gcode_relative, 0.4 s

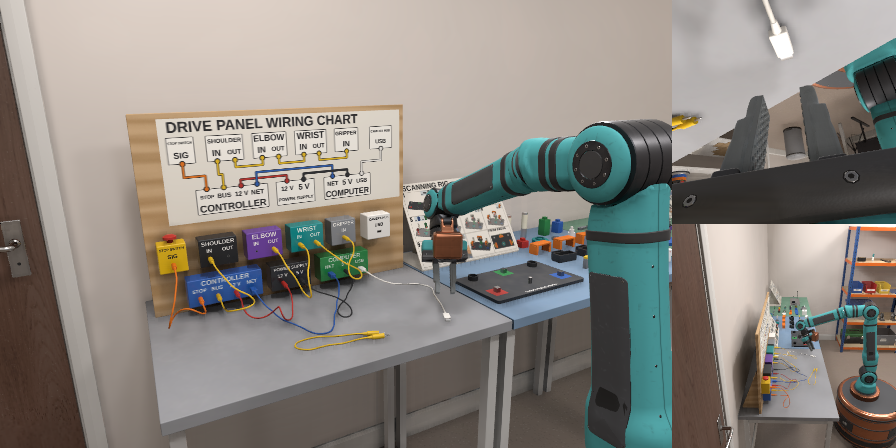R 555 83 77, -50 19 -84, -34 -94 -1, 26. Camera -416 562 517, 95 -20 -24, -22 -98 -4

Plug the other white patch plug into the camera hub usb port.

G91 G1 X-0.4 Y-1.4 Z-16.2 A0.6 B1.9 C0.8 S25.8
